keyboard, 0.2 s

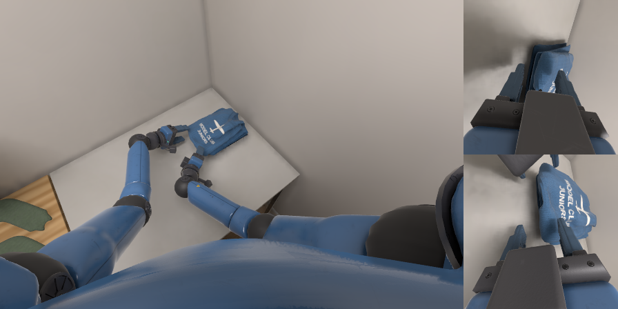R -153 798 446, 4 50 86, 53 -74 41, 58. L -225 794 555, 58 55 60, 44 -83 34, 57. Base. Camera 1641, 0 87 49, 100 0 0

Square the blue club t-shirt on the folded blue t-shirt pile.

R> d8 f1 w7 L> d8 f2 w7 z3
